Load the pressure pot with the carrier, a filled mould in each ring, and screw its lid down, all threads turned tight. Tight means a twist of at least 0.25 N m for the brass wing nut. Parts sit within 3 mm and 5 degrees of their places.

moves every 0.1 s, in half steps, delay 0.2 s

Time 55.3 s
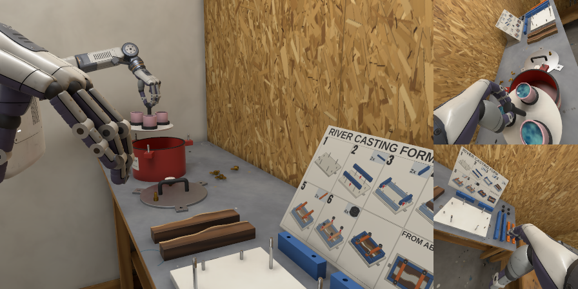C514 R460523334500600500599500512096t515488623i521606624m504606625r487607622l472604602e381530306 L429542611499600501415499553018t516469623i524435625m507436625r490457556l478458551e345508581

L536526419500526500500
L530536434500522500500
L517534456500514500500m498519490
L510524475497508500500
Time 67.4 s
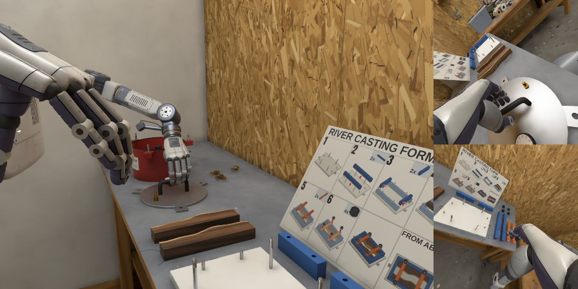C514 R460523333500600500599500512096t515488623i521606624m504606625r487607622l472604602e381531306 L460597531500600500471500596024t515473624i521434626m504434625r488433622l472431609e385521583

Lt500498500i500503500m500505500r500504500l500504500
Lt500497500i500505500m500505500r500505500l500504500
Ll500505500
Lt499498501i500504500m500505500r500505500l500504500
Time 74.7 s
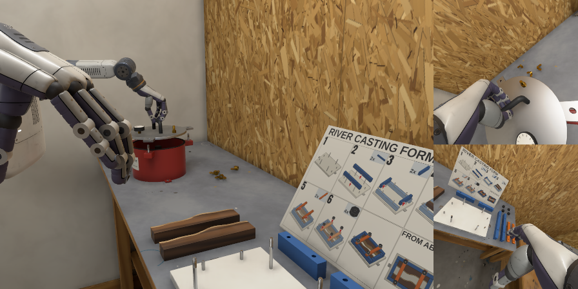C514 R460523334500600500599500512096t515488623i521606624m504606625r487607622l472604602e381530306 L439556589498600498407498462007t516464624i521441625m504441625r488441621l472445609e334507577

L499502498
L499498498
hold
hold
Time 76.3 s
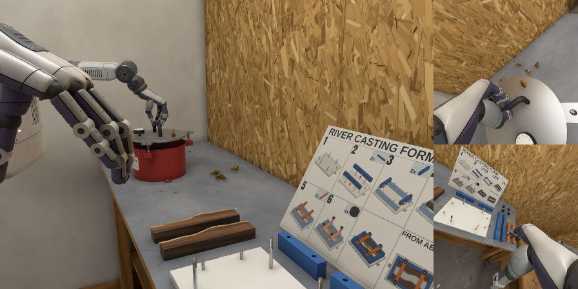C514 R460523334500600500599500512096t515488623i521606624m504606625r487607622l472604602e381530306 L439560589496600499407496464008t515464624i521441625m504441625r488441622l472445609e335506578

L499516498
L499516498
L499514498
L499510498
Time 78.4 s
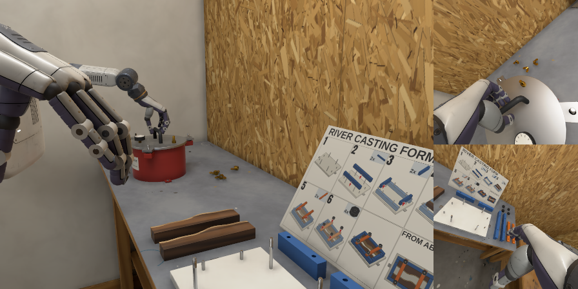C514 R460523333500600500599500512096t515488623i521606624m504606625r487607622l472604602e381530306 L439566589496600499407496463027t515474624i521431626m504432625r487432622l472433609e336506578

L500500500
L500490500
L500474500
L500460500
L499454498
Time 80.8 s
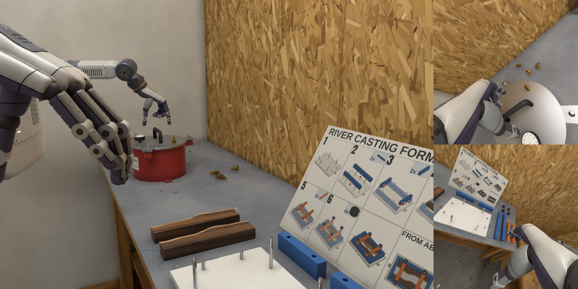C514 R460523333500600500599500512096t515488623i521606624m504606625r487607622l472604602e381531306 L439558589496600499407496463061t515505625i516400625m506456587r490460587l478458587e335507578

Lm500500497r500500498l500499495
Lr500500498l501500498
Lr500500498l500500498
Lr500500498l500500498
Li500502501r500499498l500500497
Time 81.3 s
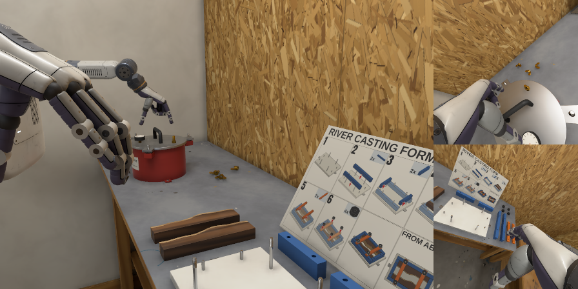C514 R460523333500600500599500512096t515488623i521606624m504606625r487607622l472604602e381531306 L439558589496600499407496463071t515512623i515395624m506457575r490461568l479461562e335507578

L509498495504502502500t501489501i500518502l500500498
L522494489508506503500
L549486477518514506500t500487500
L572480464526524506500t500488500i500509499
L593478452535530507500t500487500i500504500
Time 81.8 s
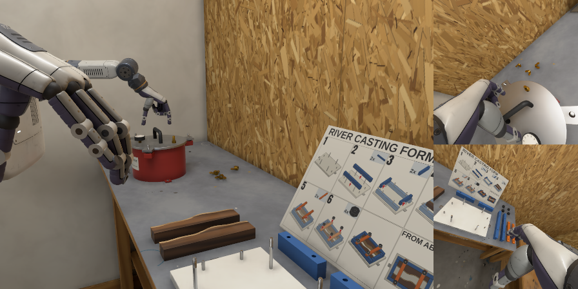C514 R460523333500600500599500512096t515488623i521606624m504606625r487607622l472604602e381531306 L441557589495600501407496465055t515503624i515410626m506457575r490460566l479461560e337507579

L600478448539532506500t500493500i500505500
L603484445542534506500t500495500
L603492445542534503500t500497500i500506500m500500499r500500499
L596510449540532500500t501489500i501513499m500500497r500500497l500499498
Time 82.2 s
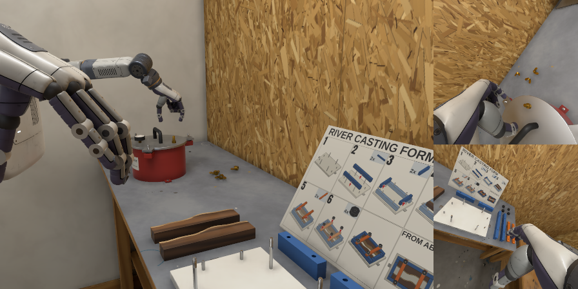C514 R460523333500600500599500512096t515488623i521606624m504606625r487607622l472604602e381531306 L456553581493597523402497481038t515490624i515417625m506457575r490460566l479461560e355509584

L587530454536530498500t500496500i500504500m500500499r500500499l501500500
L571556463530524498500t500502500i500495500m500500501r500500501e576520493
L559580470526520496500l500500501
L549598474522516495500
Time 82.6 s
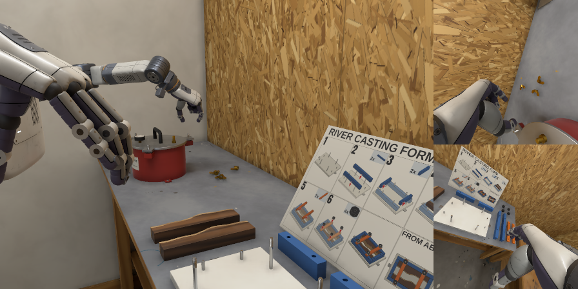C514 R460523333500600500599500512096t515488623i521606624m504606625r487607622l472604602e381531306 L476554573499587549400498502025t516482624i516427625m506457573r490460564l479461558e377514585

L544608475519516494500
L544606478517516496500
L544608478517516496500
L541604478517514496500e550544478
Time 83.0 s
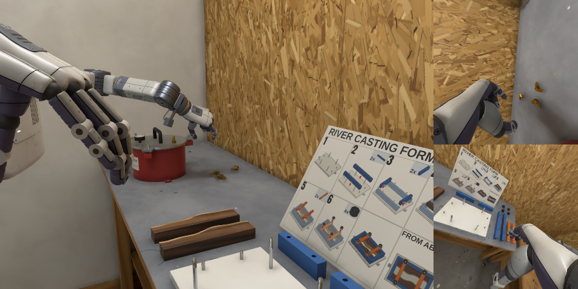C514 R460523333500600500599500512096t515488623i521606624m504606625r487607622l472604602e381531306 L487571568508578562401499514035t515487624i515419625m506457574r490460566l478461560e388520583

L540602479516514494500e552544474
L534584481515512495500e540542476
L525562486510510497500e527532482
L513534491506506498500e516518488
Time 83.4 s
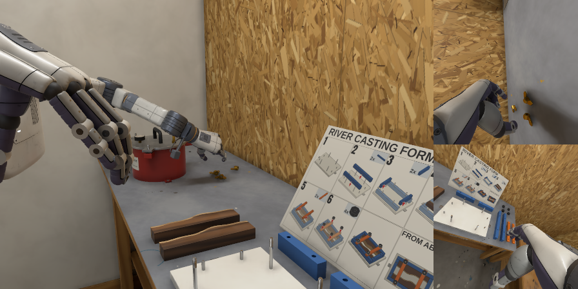C514 R460523333500600500599500512096t515488623i521606624m504606625r487607622l472604602e381531306 L495591564516570569403499523035t515488624i515419625m506457574r490460566l478461560e398529579

Le506508495
L500502500
hold
hold
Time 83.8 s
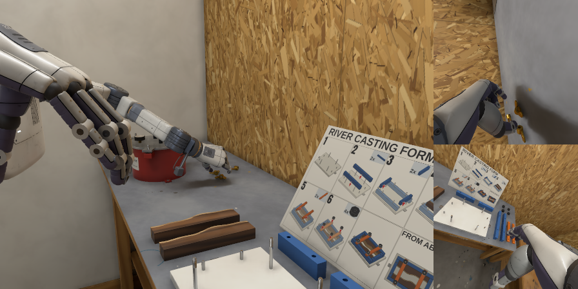C514 R460523333500600500599500512096t515488623i521606624m504606625r487607622l472604602e381530306 L499600562520567572404500528035t515488624i515419625m506457574r490460566l478461560e402533576

hold
hold
L500506503
L502514506
L503526510
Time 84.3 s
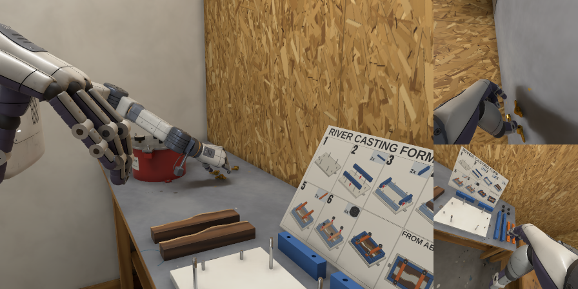C514 R460523333500600500599500512096t515488623i521606624m504606625r487607622l472604602e381530306 L499600562520567572404500528035t515488624i515419625m506457574r490460566l478461560e402534576

L505532515t500498500i500501500
L503532513t500499500i500502500
L502524509
hold
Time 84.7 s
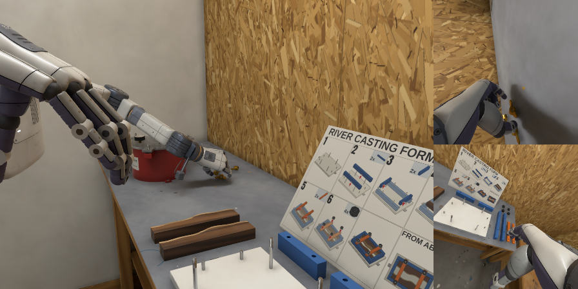C514 R460523333500600500599500512096t515488623i521606624m504606625r487607622l472604602e381530306 L499605564520567572404500528034t515487624i515419625m506457574r490460566l478461560e402535575

hold
hold
Lt500489500i500510500
Lt500496500i500504500m500500499
Lt500497500i500503500m501500500
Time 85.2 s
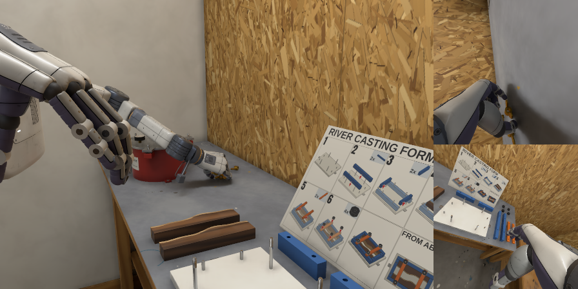C514 R460523333500600500599500512096t515488623i521606624m504606625r487607622l472604602e381530306 L500607565520567572404500528033t515486624i515421625m506457574r490460566l478461560e402537575

Lt500499500i500503500
Lt500494499i500508499m500500499r500500498l501500499
Lt501489498i501511498m500500497r500500497l501500497
Lt501488498i501511498
Lt500487498i501512498m500500497r500500497l501500497
Lt500488498m500500497r500500497
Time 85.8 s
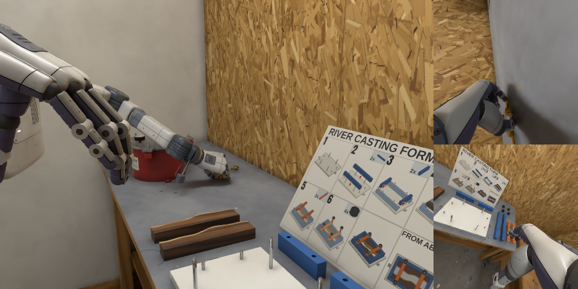C514 R460523333500600500599500512096t515488623i521606624m504606625r487607622l472604602e381530306 L500607565520567572404500528025t515481624i515427625m506457573r490460564l479461558e402537575

Lm500500497l500500498
Lm500500497r500500497l500500498
hold
L500492500m500500497r500499497l500499498
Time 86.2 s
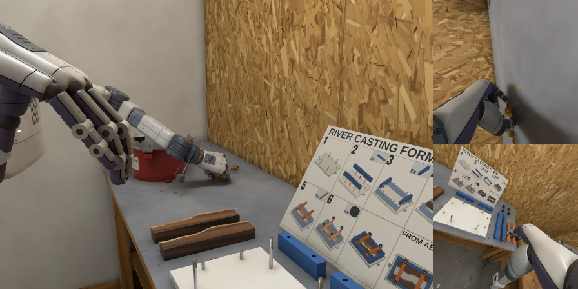C514 R460523333500600500599500512096t515488623i521606624m504606625r487607622l472604602e381530306 L500607565520567572404500528024t515481624i515427625m507457569r490460561l479461555e402537575

L497480500499502498500
L487454500493504501500m500500497l500499498
L476432500484506503500m500499498r499499499
L462410501472510508500
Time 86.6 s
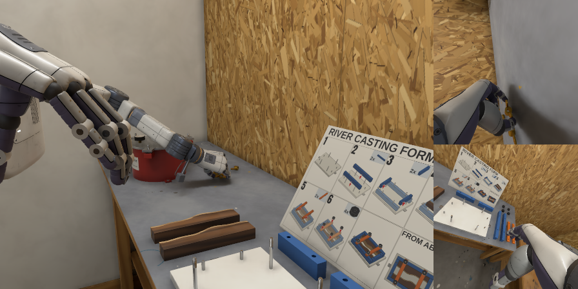C514 R460523333500600500599500512096t515488623i521606624m504606625r487607622l472604602e381530306 L500605565521567571404500528024t515481624i515427625m507457566r490460558l479460553e402536575

L448400500465514512500
L440390501462516514500m500499499r500499499l500499499
L439392500461518515500
L439394500459518517500
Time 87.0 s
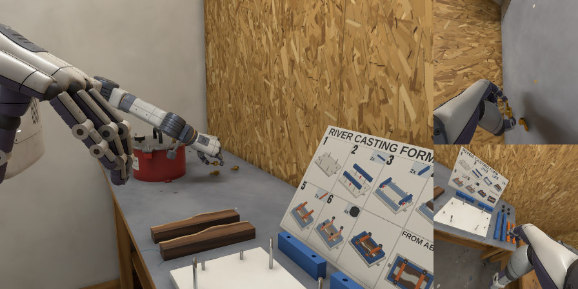C514 R460523333500600500599500512096t515488623i521606624m504606625r487607622l472604602e381530306 L493590564522578559406501534025t515481624i515427625m507456564r490459557l478459552e391525582

L438400501456518519500
L432420501454520524500
L425444501450522527500
L418472499446524533500
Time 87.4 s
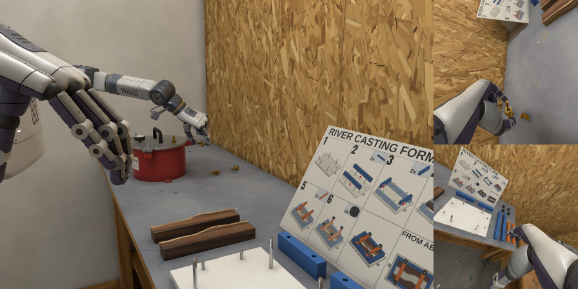C514 R460523333500600500599500512096t515488623i521606624m504606625r487607622l472604602e381531306 L481571563518592534410501544025t515481624i515427625m507455563r490458556l478458551e374515585

L415488499443526535500
L415498499445528540500
L415502499446528541500
L415504496448528544500
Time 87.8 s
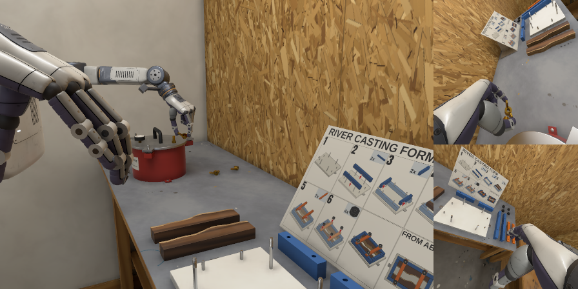C514 R460523333500600500599500512096t515488623i521606624m504606625r487607622l472604602e381531306 L465563562501600500418501557025t515481624i515427625m507455563r490458556l478458551e365512585

L415506496450528546500
L424512497456526543500
L435516498464522538500
L456518498477514528500
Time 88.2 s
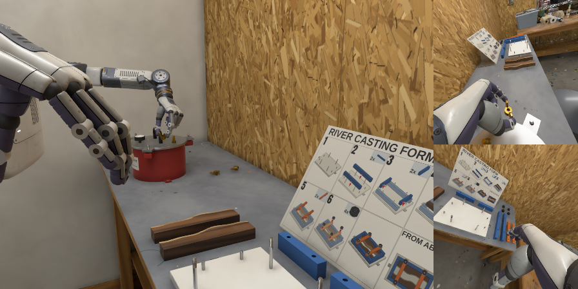C514 R460523333500600500599500512096t515488623i521606624m504606625r487607622l472604602e381530306 L447563560472591468429503571025t515481624i515427625m507455563r490458556l478458551e366512585

L475516498487508516500
L492510499495504507500
L497504500
hold
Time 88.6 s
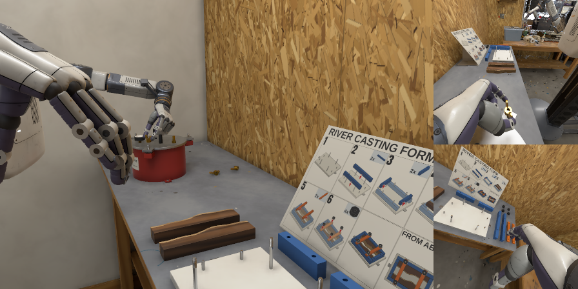C514 R460523334500600500599500512096t515488623i521606624m504606625r487607622l472604602e381530306 L437566559452577457437503577025t515481624i515427625m507455563r490458556l478458551e369514585

hold
L500500500
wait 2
L500500500500500503500
L500502497
L502506496501500504500
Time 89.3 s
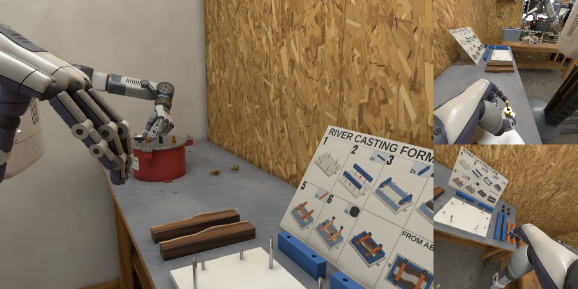C514 R460523333500600500599500512096t515488623i521606624m504606625r487607622l472604602e381530306 L436566559451576457437503578025t515481624i515427625m507455563r490458556l478458551e370514585

L500508497501500504500
L502510499
L500510500
L500510500
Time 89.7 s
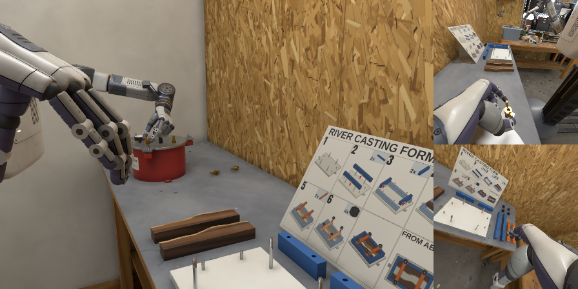C514 R460523333500600500599500512096t515488623i521606624m504606625r487607622l472604602e381530306 L436567559448574458437501578025t515481624i515427625m507455563r490458556l478458551e371515585

L500506500
hold
hold
hold
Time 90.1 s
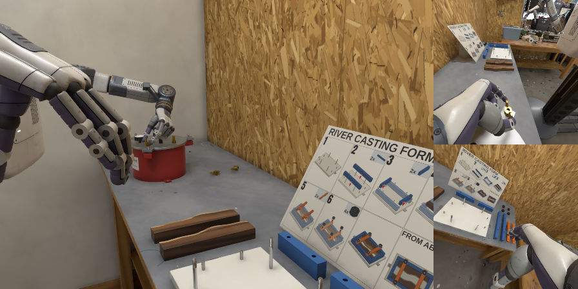C514 R460523333500600500599500512096t515488623i521606624m504606625r487607622l472604602e381530306 L436569559448574458437501578025t515481624i515427625m507455563r490458556l478458551e371515585

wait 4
L500504500
L500506500
L500508500
L500508500t500491499i501509499r500499500
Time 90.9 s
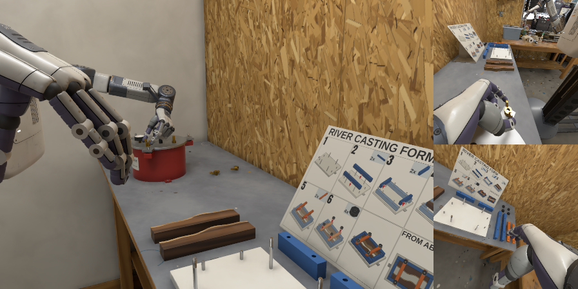C514 R460523333500600500599500512096t515488623i521606624m504606625r487607622l472604602e381530306 L436569559448574458437501578025t515481624i515427625m507455563r490458556l478458551e372515585

Lt500497500i500503500
Lt500501500i500499500r500501500
Lt501503500i500497500r500501500
Lt500505500i500495500
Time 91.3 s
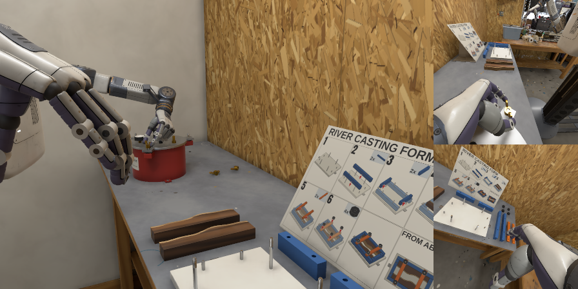C514 R460523333500600500599500512096t515488623i521606624m504606625r487607622l472604602e381530306 L437570559448574458437501578026t514481624i515426626m507455563r490457556l478458551e372516585

Lt501507500i501492500m500501505r500500503l500501504
Lt500504500i500495500m500502507r500501504l500501503
Lm500502507r500501507l501502506
L500498500m500500506l500501503
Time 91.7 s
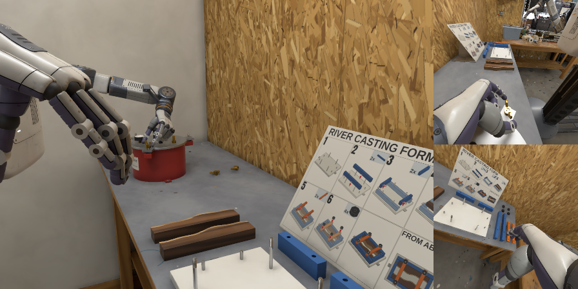C514 R460523333500600500599500512096t515488623i521606624m504606625r487607622l472604602e381530306 L436570559448574458437501578035t515487624i515419626m507456565r490459558l478459553e372516585

L503490500m500500504r500500504l500500503
L505482503502500499500m500500503r500500502l500500502
L513474502506500492500r500500502
L516470500514498483500
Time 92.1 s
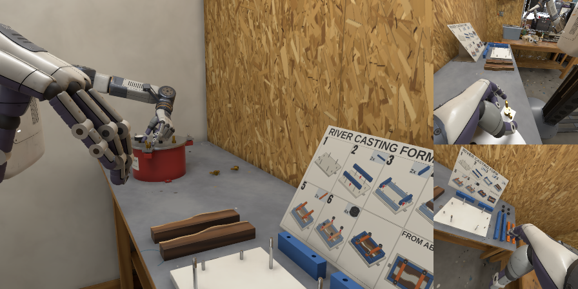C514 R460523333500600500599500512096t515488623i521606624m504606625r487607622l472604602e381530306 L437569559448574458437501578035t515488624i515418626m507457573r490460564l478460557e372516585

L518476490525498471500l501500501
L514486483531500463500
L514492477536500456500
L513496475536500456500
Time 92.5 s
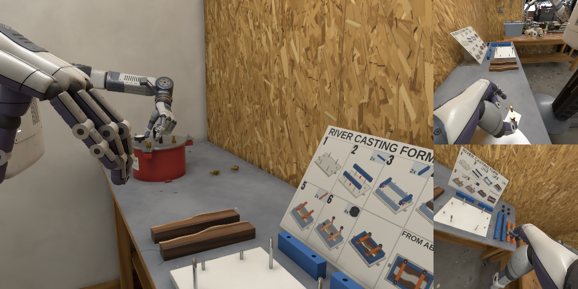C514 R460523334500600500599500512096t515488623i521606624m504606625r487607622l472604602e381530306 L440565558459585467437500578035t515488624i515418626m507457574r490460566l479461559e369514585

Re500502500 L513498475536498456500e444490493
L512500477533500459500
L510500481525500468500
L505500488516500478500
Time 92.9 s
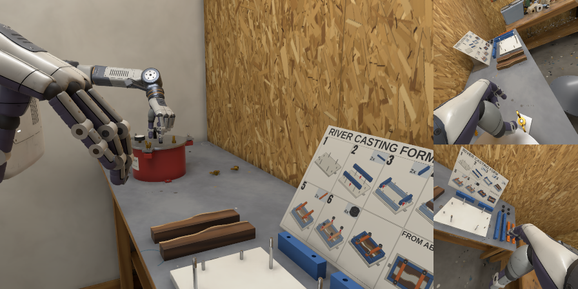C514 R460523333500600500599500512096t515488623i521606624m504606625r487607622l472604602e381531306 L444565555486599490437500578035t515488624i515418626m507457574r490460566l479460559e358510584

hold
L502500499
L501500502502500499500
hold
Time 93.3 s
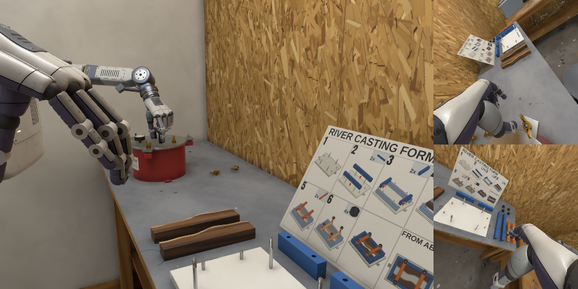C514 R460523333500600500599500512096t515488623i521606624m504606625r487607622l472604602e381531306 L445565553500600499437500578035t515488624i515418626m507457574r490460566l479460559e353509583

L500500500
hold
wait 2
L500512500
L499522498498500501500
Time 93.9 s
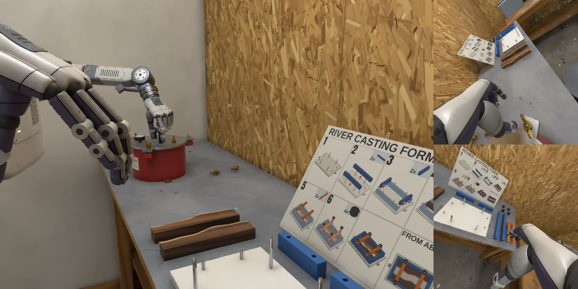C514 R460523333500600500599500512096t515488623i521606624m504606625r487607622l472604602e381531306 L446565553500600500437500578035t515488624i515418626m507457574r490460566l479460559e352509583

L499530498
L500526500
L500518500
L500510497
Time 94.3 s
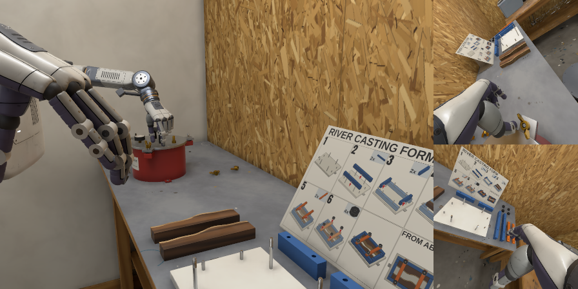C514 R460523333500600500599500512096t515488623i521606624m504606625r487607622l472604602e381531306 L445569553500600499437500578035t515488624i515418626m507457574r490460566l479460559e353509584

L503504485
L501500470
L491500465
L477500470
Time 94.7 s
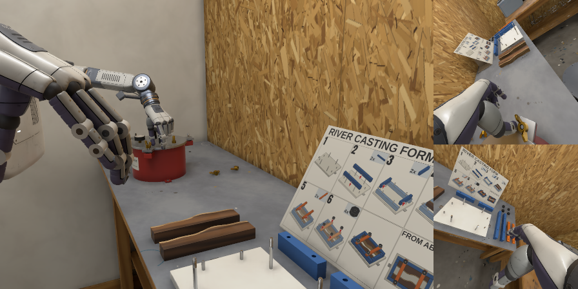C514 R460523333500600500599500512096t515488623i521606624m504606625r487607622l472604602e381531306 L446571551499600499437500578035t515488624i515418626m507457574r490460566l479460559e354510584

L463500482t502499500
L455500494t504498500
L457500511t506499501
L464502526t507502501
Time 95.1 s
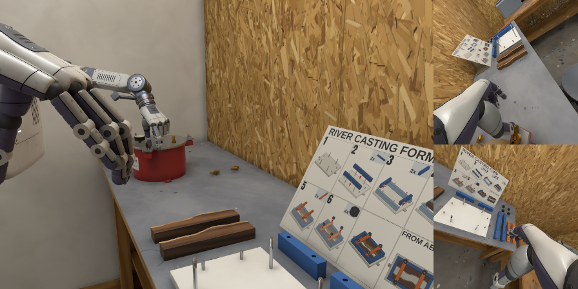C514 R460523334500600500599500512096t515488623i521606624m504606625r487607622l472604602e381531306 L442571547500600500437500578034t511487624i515418626m507457574r490460566l479460559e351509583

L479502540
L495502546t503505500
L515502542t500505500
L530502532t498505500
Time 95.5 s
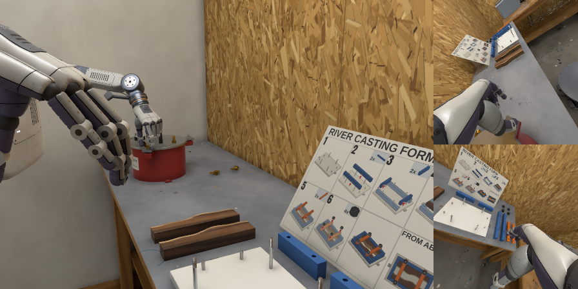C514 R460523333500600500599500512096t515488623i521606624m504606625r487607622l472604602e381531306 L436571551500600499437500578032t519484625i515418626m507457574r490460566l479460559e344507581

L538502517t496504500
L542500503
L539500487t494502499
L532500473t494499499
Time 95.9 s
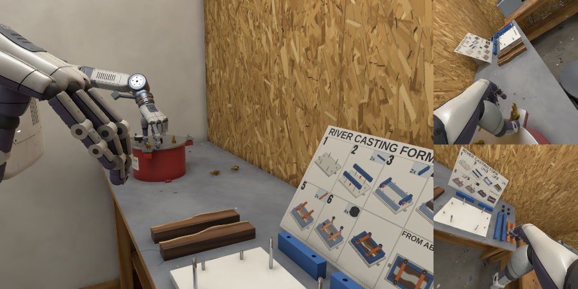C514 R460523333500600500599500512096t515488623i521606624m504606625r487607622l472604602e381531306 L441571556499600499437500578037t520490625i515418626m507457574r490460566l479460559e348508582

L520500462t494497499
L505500456t495494500
L485500458t498492500
L470500465t500491500
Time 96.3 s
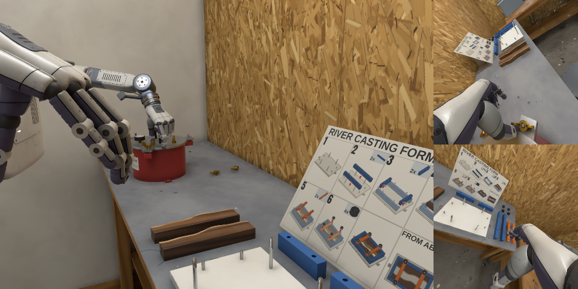C514 R460523334500600500599500512096t515488623i521606624m504606625r487607622l472604602e381531306 L446571552499600499437500578042t513495624i515418626m507457574r490460566l479460559e354509584

L460500481t503491500
L455500494t506493501e460496490
L458500512t508496501
L464502526t509500501
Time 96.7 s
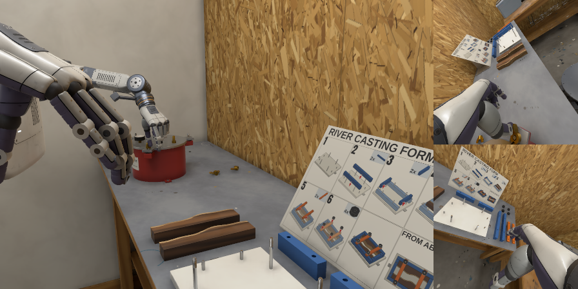C514 R460523334500600500599500512096t515488623i521606624m504606625r487607622l472604602e381531306 L441571547500600500437500578033t508486623i515418626m507457574r490460566l479460559e351508583

L479504540t507503501
L494504545t505506501
L512502542t502507501
L527502532t499508500
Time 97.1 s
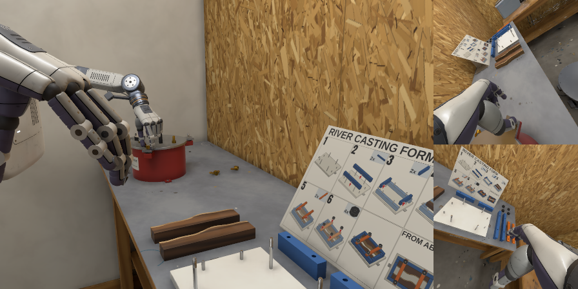C514 R460523333500600500599500512096t515488623i521606624m504606625r487607622l472604602e381531306 L436571551500600499437500578028t518480624i515418626m507457574r490460566l479460559e345508581

L538502517t497507500
L542502503t495506500
L539500487t494504500
L532500473t493500499
